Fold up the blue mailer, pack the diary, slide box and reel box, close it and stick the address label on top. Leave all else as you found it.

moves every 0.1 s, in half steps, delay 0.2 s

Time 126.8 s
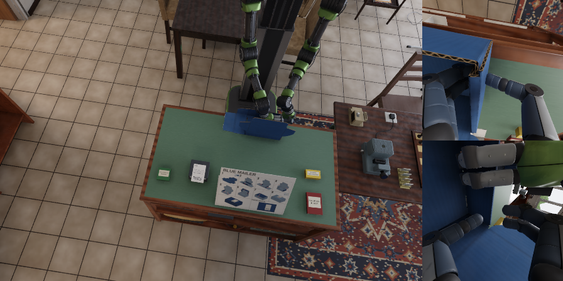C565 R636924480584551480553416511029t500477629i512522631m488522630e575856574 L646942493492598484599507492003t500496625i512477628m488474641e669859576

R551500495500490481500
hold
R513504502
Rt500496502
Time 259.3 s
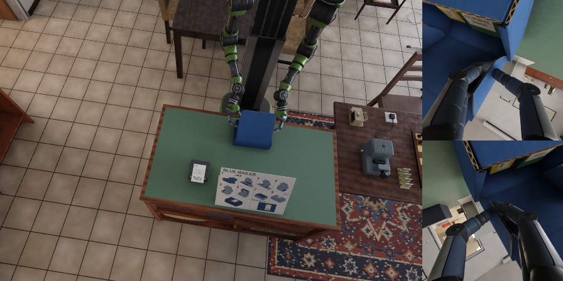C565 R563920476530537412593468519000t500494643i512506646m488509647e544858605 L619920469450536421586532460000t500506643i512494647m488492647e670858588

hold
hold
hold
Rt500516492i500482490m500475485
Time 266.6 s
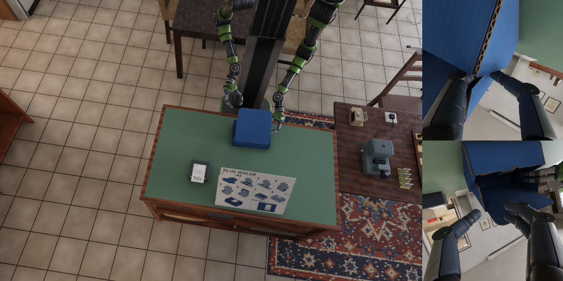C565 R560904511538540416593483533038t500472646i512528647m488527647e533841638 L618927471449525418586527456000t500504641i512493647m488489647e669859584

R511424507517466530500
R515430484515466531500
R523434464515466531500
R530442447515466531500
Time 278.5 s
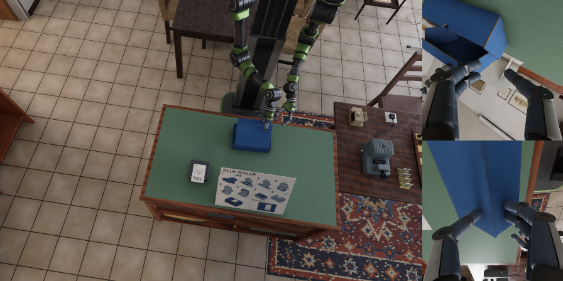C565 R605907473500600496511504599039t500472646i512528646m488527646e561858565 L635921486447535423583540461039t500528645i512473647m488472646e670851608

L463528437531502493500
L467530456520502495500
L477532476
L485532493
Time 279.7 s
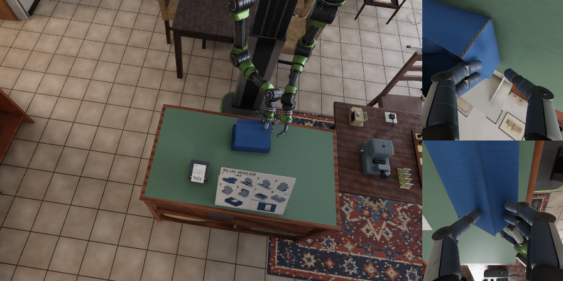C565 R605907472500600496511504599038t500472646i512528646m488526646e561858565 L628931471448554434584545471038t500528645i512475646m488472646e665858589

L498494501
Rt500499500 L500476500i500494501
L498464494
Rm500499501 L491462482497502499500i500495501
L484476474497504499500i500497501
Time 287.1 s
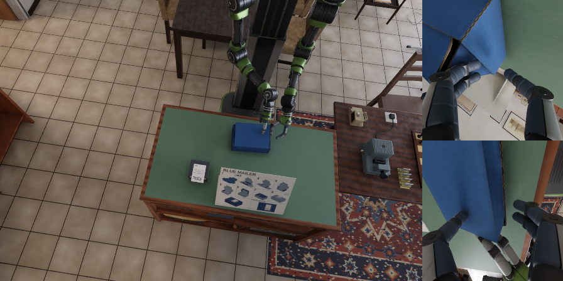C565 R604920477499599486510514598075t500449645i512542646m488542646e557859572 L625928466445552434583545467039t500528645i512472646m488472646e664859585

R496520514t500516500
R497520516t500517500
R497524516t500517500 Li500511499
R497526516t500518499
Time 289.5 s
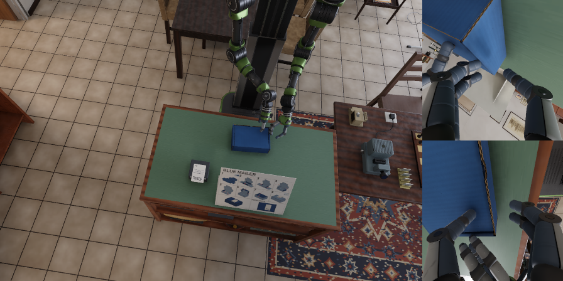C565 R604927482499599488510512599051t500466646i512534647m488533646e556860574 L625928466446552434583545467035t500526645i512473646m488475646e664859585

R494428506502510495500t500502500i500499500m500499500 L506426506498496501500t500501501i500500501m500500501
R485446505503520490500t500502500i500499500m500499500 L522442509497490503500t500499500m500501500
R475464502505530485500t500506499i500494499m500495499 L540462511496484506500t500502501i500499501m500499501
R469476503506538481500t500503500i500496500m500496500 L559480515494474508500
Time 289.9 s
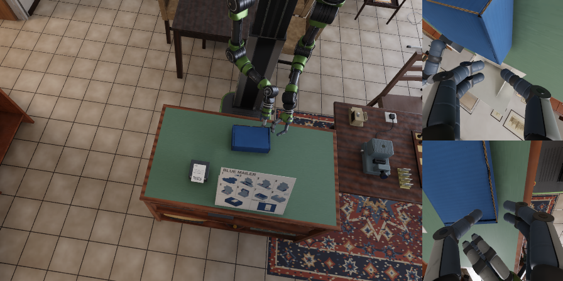C565 R604914482500599489514511598036t500474645i512526647m488526646e555860576 L626916466446552433583545468028t500523645i512478646m488478646e665858590

R467482501507540478500t500504499i500497500 L570490518491466512500
R465484504507540478500t500499501i500500501m500500501 L573494519491460512500
R463486505507540478500 L568496518489456512500
R462488507508542480500 L563496516491454512500
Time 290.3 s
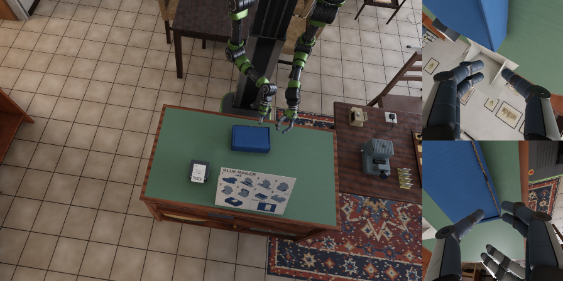C565 R600910482508599491533506594027t500478645i512522646m488523646e554860576 L634912467453548426585548477029t500524645i512477646m488478647e666857595

R460490506508542480500m500499500 L559498515491454512500
R460490506507542478500 L553498513491454512500
R460492506505542479500 L552500513489454510500
R458492507505542479500 L549500512489454510500
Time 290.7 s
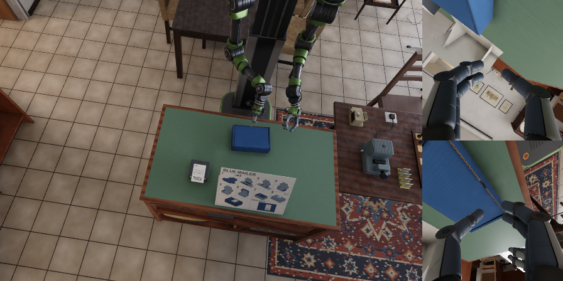C565 R593907483520598492558495582029t500477646i512523647m488523647e552860579 L647911470474540412584554500030t500524645i512477646m488478647e667855600

R458494507508542480500 L549500512489454510500
R458492507507540478500 L548498510489456510500
R458492507507540478500 L548498510489456510500
R458494507507540478500 L548498510488456513500
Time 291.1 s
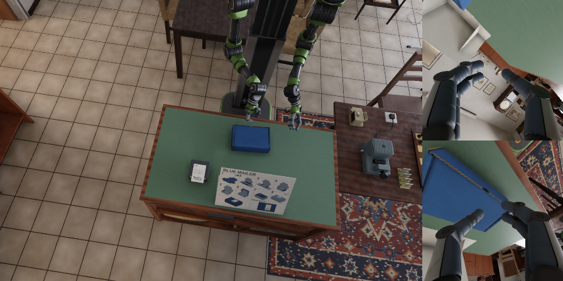C565 R586906484530595489575483564028t500477646i512523647m488522647e550860581 L657911472496533406578560518030t500524645i512477646m488478647e668855599

R458494507508542480500 L546500511488456513500
R458496507508542480500 L546500511487456511500
R458494507506542481500 L548498510487456511500
R458494507505540479500 L548498510487456511500
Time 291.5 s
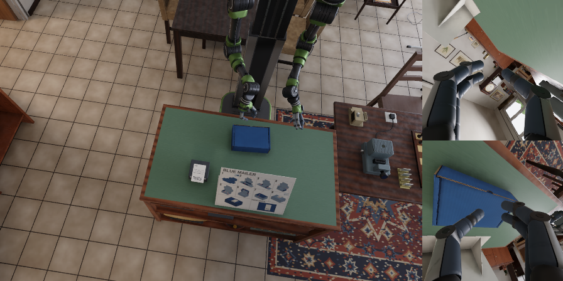C565 R580905485539591485584472547028t500477646i512523647m488522647e549860583 L664911473516528405568566531030t500524645i512477646m488478647e669855598

R458494508507540478500 L549498512488456513500
R458496508507542478500 L549498512486456514500
R458496508507542478500 L548498510486456514500
R460496508507542478500 L548498510486456514500
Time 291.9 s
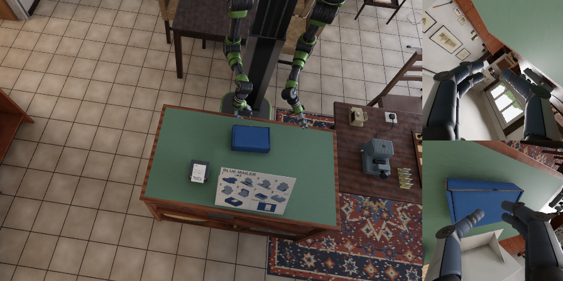C565 R573904485545587479588460524028t500477646i512523647m488522647e549860586 L673911475538522410554574541030t500524645i512477646m488478647e668856595

R460496508507540478500 L549498512486458514500
R460498508508540480500 L551496512484458514500
R462498507508540480500 L552496513484458514500
R464498506506538481500 L550496514485458516500
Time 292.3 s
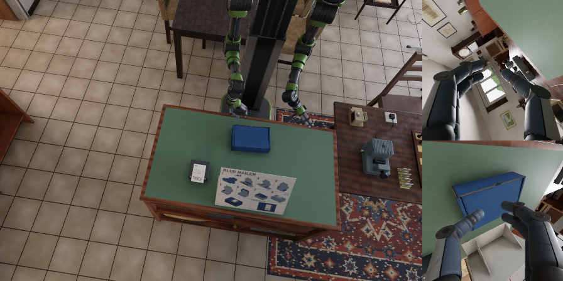C565 R565903486551581469584446497028t500477646i512523647m488522647e550860589 L683910477560519423534582546030t500524645i512477646m488478647e665858590

R467498508506538481500 L550494514485458516500
R470498506505534483500 L550494514485458516500
R472498506505532483500 L550494516485458516500
R474498505505530483500 L550494516485458518500
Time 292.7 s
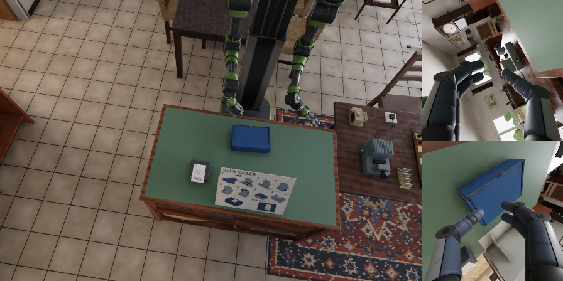C565 R560903487552577461576438479028t500477646i512523647m488522647e550860590 L691910479574519436517588545030t500524645i512477646m488478647e663858588

R477498506505528485500 L553494517485458518500
R481498507504526488500 L551492518485460518500
R483500506504524488500 L551492518485460518500
R483500506504524488500 L552492520485460518500
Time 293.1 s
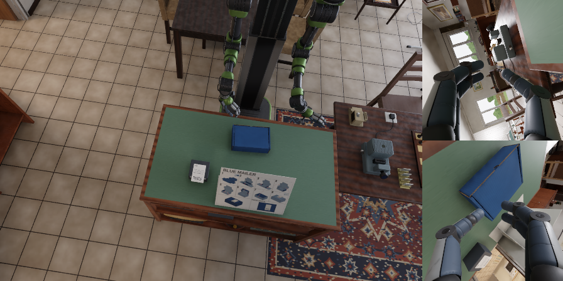C565 R555903487551573454564432464028t500477646i512523647m488522647e551860591 L700909482586522454497592538030t500524645i512477646m488478647e661859584

R482500504504522488500 L552492522483458519500
R486502503503520490500 L553490524483460519500
R488502502502516493500 L552490526485462518500
R493502505501510496500 L551488529487464517500
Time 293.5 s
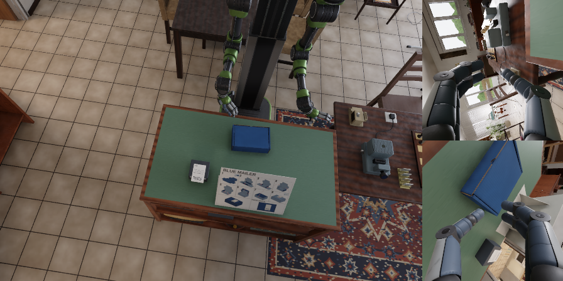C565 R552903488549570449553429453028t500477646i512523647m488522647e552860592 L710908485592528473479594527030t500524645i512477646m488478647e659860580

R497500503 L549486531489468517500
L546486533489474512500
L539486533493482509500
L526488527496490506500
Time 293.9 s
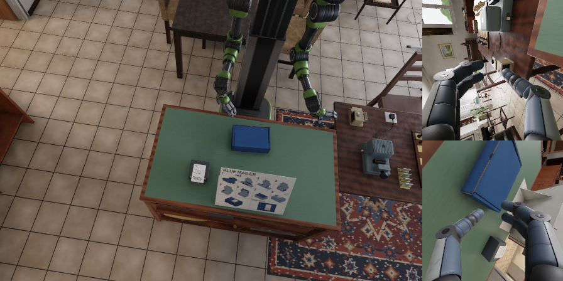C565 R550903488548569446547428449028t500477646i512523647m488522647e552860593 L720906491592538493463592511030t500524645i512477646m488478647e657860577

hold
L505496507500498500500
hold
hold
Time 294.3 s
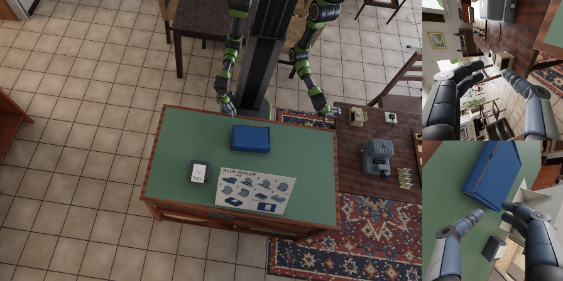C565 R550903488548569446547428449028t500477646i512523647m488522647e552860593 L724905495591541497459591507030t500524645i512477646m488478647e657860578

hold
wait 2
R499498504
R498498507
hold
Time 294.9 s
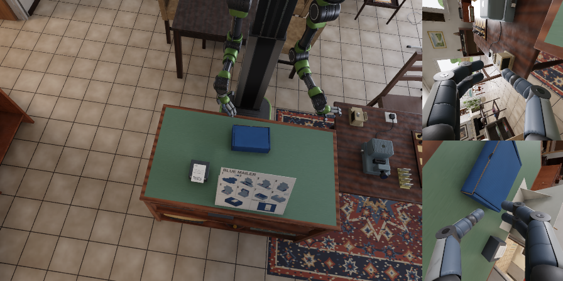C565 R550903488548569446547428449028t500477646i512523647m488522647e552860593 L724905495591541498460591507030t500524645i512477646m488478647e657860578

hold
R501500502
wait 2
B500499500
B499495501
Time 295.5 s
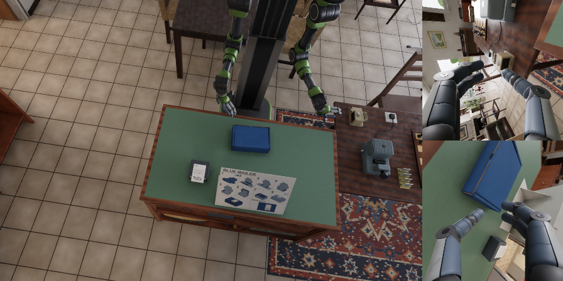C565 R550903488548569446547428449028t500477646i512523647m488522647e552860593 L724905495591541498460591507030t500524645i512477646m488478647e657860578

R499498503 B498487501
B497479502
B496472503
B495465504
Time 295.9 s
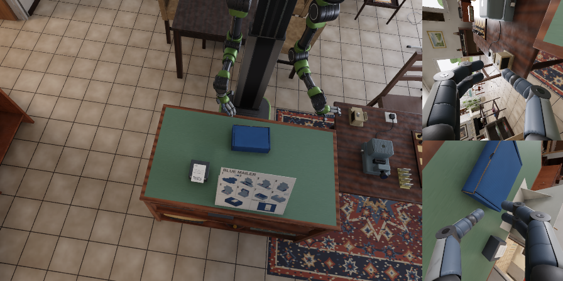C565 R549903489548569446547428449028t500477646i512523647m488522647e550860594 L723905495591541498459591507030t500524645i512477646m488478647e655860578

B494459505
B493453505
B492447506
B491442507
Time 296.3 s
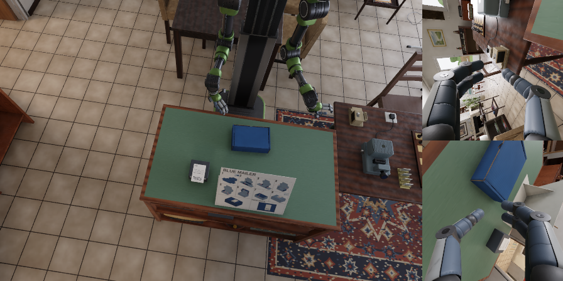C565 R535903492548569446548428450028t500477646i512523647m488522647e536860597 L709905501591541499460591506030t500524645i512477646m488478647e641860583

B491439507
B491436507
B490432507
B489430508
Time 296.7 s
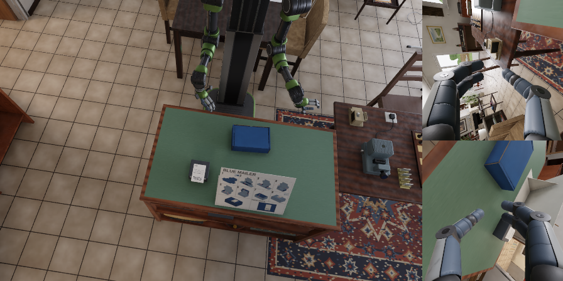C565 R511903498550569447549428451028t500477646i512523647m488522647e505860604 L684905510591541501459591505030t500524645i512477646m488478647e610860592

B490430508
B490430508
B490430508
B490432508
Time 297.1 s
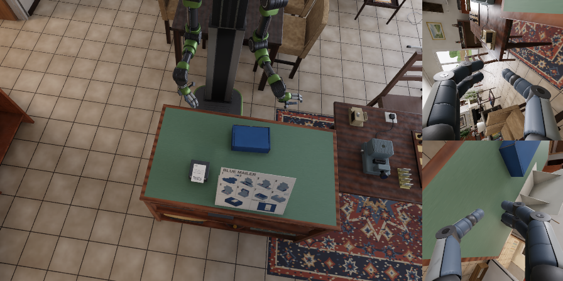C565 R487903503551569448550428452028t500477646i512523647m488522647e483860608 L660905519591541503459591504030t500524645i512477646m488478647e588860598

B490434507
B491437507
B492441506
B492446506
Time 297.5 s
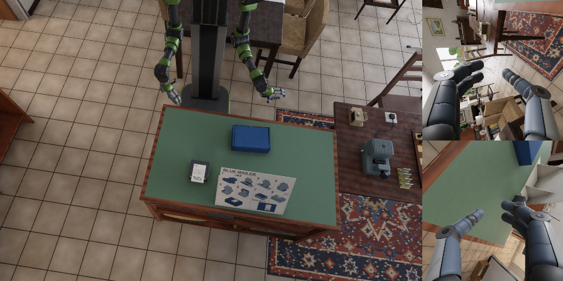C565 R457903509552569450551428453028t500477646i512523647m488522647e447860614 L629905529591540505459591503030t500524645i512477646m488478647e553860607

B492451506
B493457505
R505498502500500500500 B495464504
B496470503
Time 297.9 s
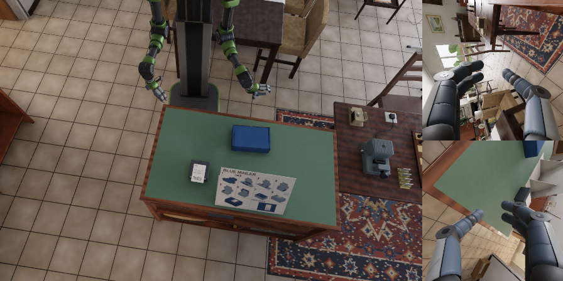C565 R436903512553569451551428454028t500477646i512523647m488522647e426860617 L608905535591540507459591503030t500524645i512477646m488478647e531860612

B497477503
B497485502
B499492501
B500495500
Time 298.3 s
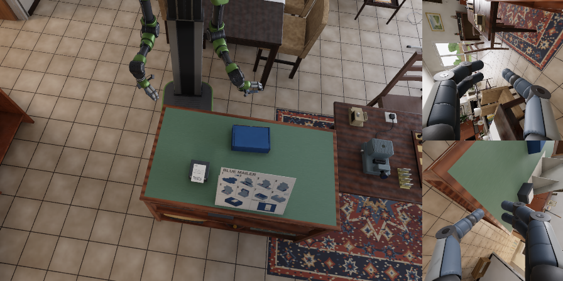C565 R425903513554569451552428455028t500477646i512523647m488522647e415860618 L597905539591540508459591502030t500524645i512477646m488478647e521860614

B501490501
B501480503
B502470505
B502461506
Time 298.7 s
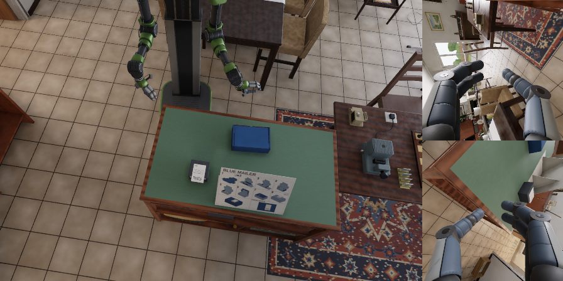C565 R423903513553569451552428455028t500477646i512523647m488522647e411860618 L595905539591541508459591502030t500524645i512477646m488478647e516860614

B503452506
R494500502 B504445507
B504440508
B504437509
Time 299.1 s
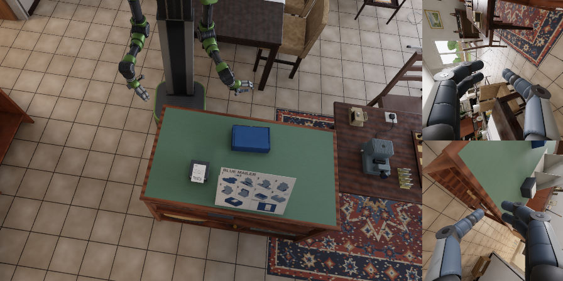C565 R406903512554569452553428456028t500477646i512523647m488522647e391860615 L577905540591541509459591501030t500524645i512477646m488478647e497860614

B505435510
B505434510
B504435509
B504438508
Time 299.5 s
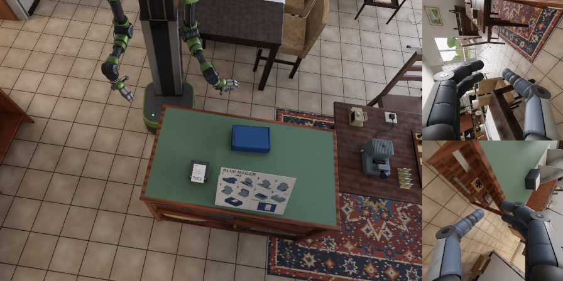C565 R382903508556569454554428457028t500477646i512523647m488522647e363860611 L552905542591541512459591500030t500524645i512477646m488478647e469860613

B504443508
B504448508
B503455507
B502464505
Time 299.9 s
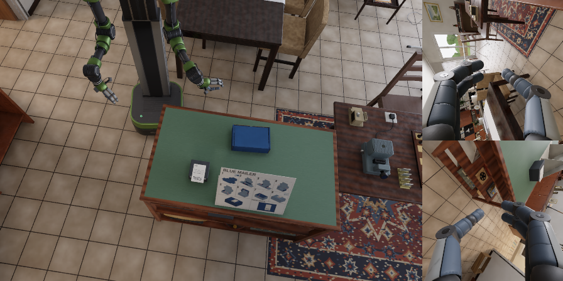C565 R358904504557569455555427458028t500477646i512523647m488522647e339860607 L527904542590540514459591499030t500524645i512477646m488478647e444860611

B502474503
B501483502
B501492501
B504495501
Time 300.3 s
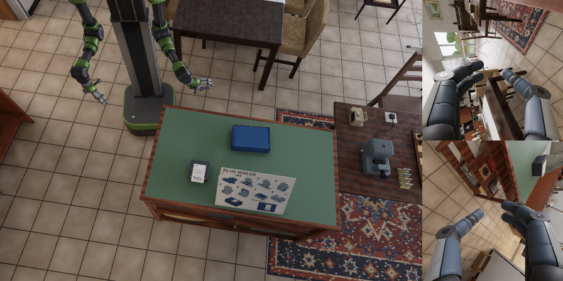C565 R345904502558569456555427459028t500477646i512523647m488522647e326860605 L514904542590540516459591499030t500524645i512477646m488478647e432860610

B512491503
B520483505
B528475506
B535469507
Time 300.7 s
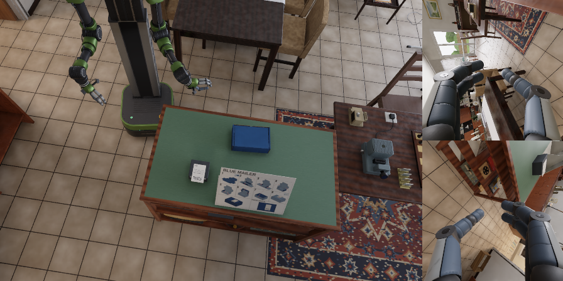C565 R345903501558569456556428460028t500477646i512523647m488522647e325860603 L513905541590541516459591498030t500524645i512477646m488478647e430860608

B541464508
B545460509
B549457510
B550456511
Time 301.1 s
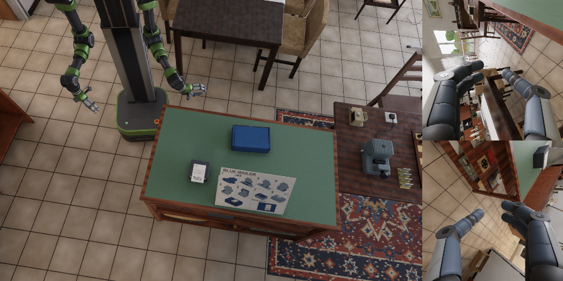C565 R334903484559569457557428461028t500477646i512523647m488522647e314860586 L503905528590540518459591498030t500524645i512477646m488478647e419860594

B550456511
B549457510
B547459510
B542463509
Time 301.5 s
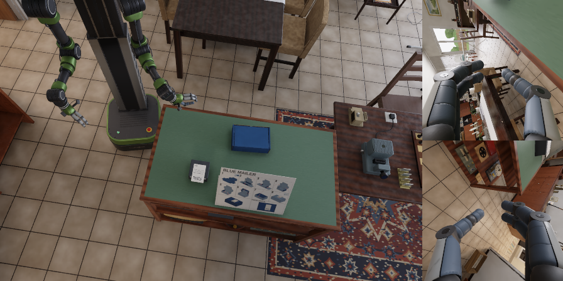C565 R321903456560569460558428463028t500477646i512523647m488522647e294860555 L487905507589541521459591496030t500524645i512477646m488478647e399860567

B537468508
B530473506
B523480505
B515487503
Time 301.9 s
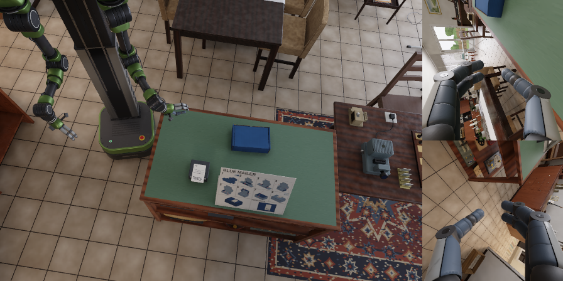C565 R311904437561569461559428464028t500477646i512523647m488522647e284860539 L476905492589540523460591495030t500524645i512477646m488478647e389860554

hold
B504498501
B508498501
B516495502
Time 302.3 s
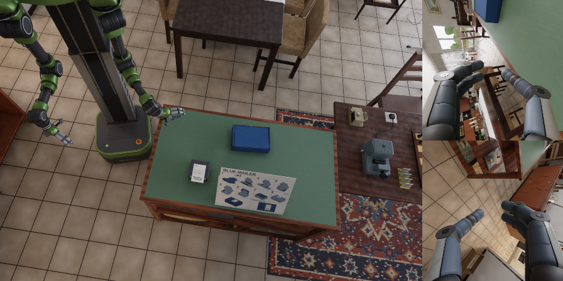C565 R307904429562569462559428464028t500477646i512523647m488522647e279860531 L472905485588540524460591495030t500524645i512477646m488478647e384860546

B523492502
B531490503
B537488504
B542486504
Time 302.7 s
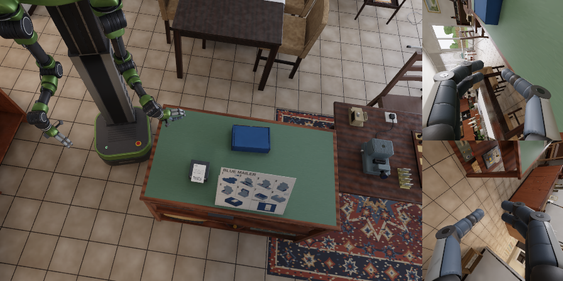C565 R308903425562569462560428465028t500477646i512523647m488522647e279860524 L472905482588541524459591494030t500524645i512477646m488478647e384860540

B547485505
B551484506
B555482506
B558481506
